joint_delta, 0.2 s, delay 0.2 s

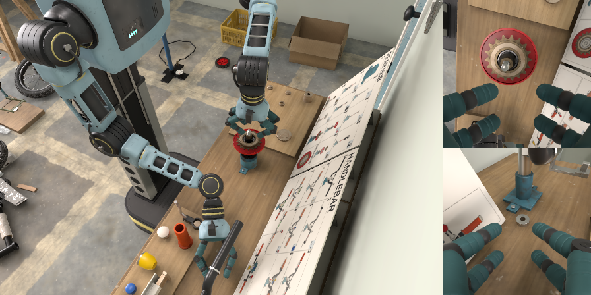R joints 8 2 -6 70 119 62 -1, 528 -387 46, 45 -76 -47, -86 -51 0, 33, tips 19 -25 131, 19 25 131, -19 25 131, -19 -25 131. L joints 79 7 -92 78 -100 84 85, 462 -37 198, 0 0 -100, 98 22 0, 34, tips 19 25 110, 19 -25 110, -19 -25 110, -19 25 110. Torso joints 822. Base. Camera 706 -572 905, -33 51 -80, 88 48 -7

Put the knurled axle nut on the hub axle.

R547525516435518496520501t500500500i500501500m500500500r500500500 L500500500501500500500499t500501500i500500500m500499500r500500500 B500500500
